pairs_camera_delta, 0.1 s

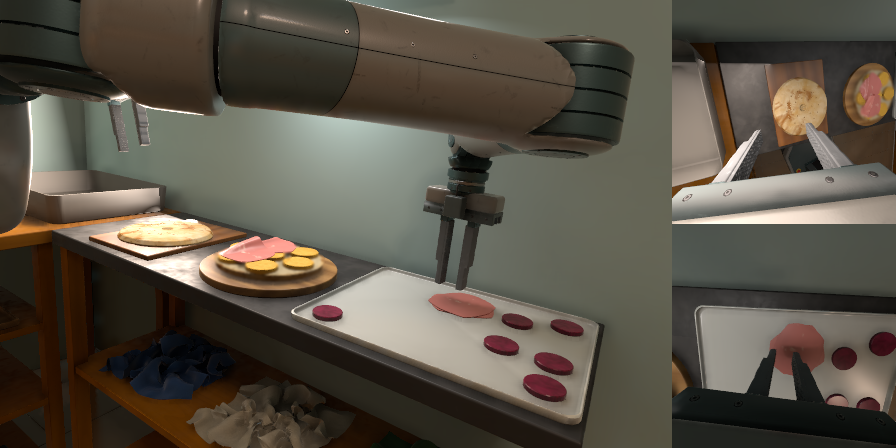R 212 102 808, -9 97 22, 77 21 -61, 30. L -510 -202 1103, 15 99 7, 83 -9 -55, 80. Base. Camera 307, 8 -97 -22

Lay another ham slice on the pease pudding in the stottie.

R: position x=+3 y=+2 z=+0 rotation rx=-0.2 ry=+0.3 rz=-0.6 | L: position x=+0 y=+0 z=+0 | base forward=+0 left=+0 turn_left=+0.0
